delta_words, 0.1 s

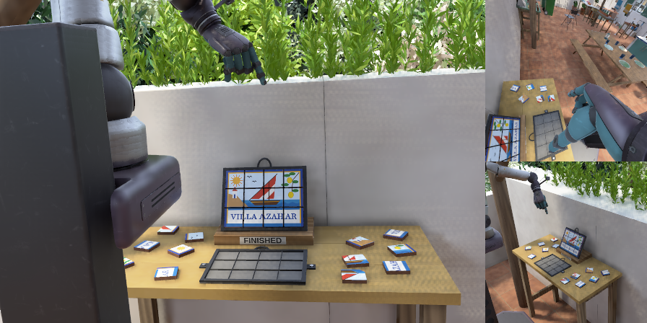R 3 33 1120, 17 95 27, 70 8 -71, 72, tips 15 -12 123, 16 105 124, 6 44 74, -10 40 66, -21 39 59. Base. Camera 500, -1 20 98, 100 6 0

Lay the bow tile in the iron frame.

R down 1 tipaway 0 close 1t500500500i500500500m500500501r500500499l500500501 B500500500
